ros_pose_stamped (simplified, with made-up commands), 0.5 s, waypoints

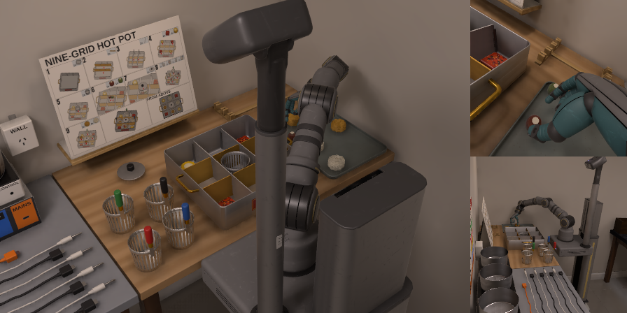R 459 -340 78, -17 37 -91, 99 6 -15, 27, tips 13 12 104, 13 66 105, 5 36 63. Base. Camera -649 624 1109, 65 -44 -62, -58 -81 -3
pose: {position: {x: 0.4590, y: -0.3396, z: 0.0779}, orientation: {x: -0.680, y: -0.704, z: -0.077, w: 0.193}}
gripper: {position: 0.0268}
thumb: {thumb_x: 0.0128, thumb_y: 0.0120, thumb_z: 0.1045}
index: {index_x: 0.0127, index_y: 0.0665, index_z: 0.1053}
middle: {middle_x: 0.0049, middle_y: 0.0365, middle_z: 0.0626}
base: {forward: 0.0000, left: 0.0000, turn_left: 0.000}

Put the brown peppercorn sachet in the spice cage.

pose: {position: {x: 0.4589, y: -0.3386, z: 0.0455}, orientation: {x: -0.677, y: -0.707, z: -0.076, w: 0.188}}
gripper: {position: 0.0267}
thumb: {thumb_x: 0.0131, thumb_y: 0.0128, thumb_z: 0.1044}
index: {index_x: 0.0127, index_y: 0.0649, index_z: 0.1054}
middle: {middle_x: 0.0049, middle_y: 0.0372, middle_z: 0.0621}
base: {forward: 0.0001, left: -0.0003, turn_left: 0.000}
